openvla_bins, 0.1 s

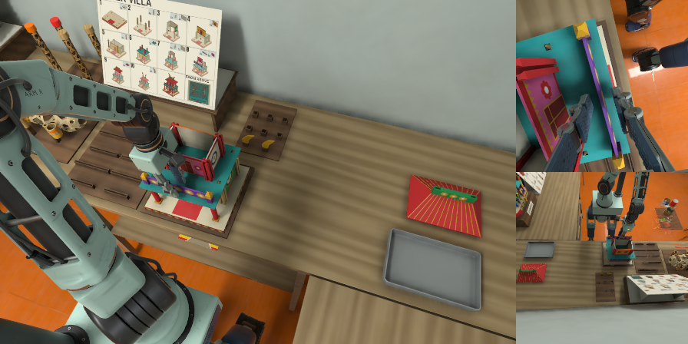R -219 33 914, 12 55 82, -32 81 -50, 32. Base. Camera 1745, -3 -53 -85

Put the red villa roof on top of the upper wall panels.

129 118 111 128 128 128 59 128 128 128
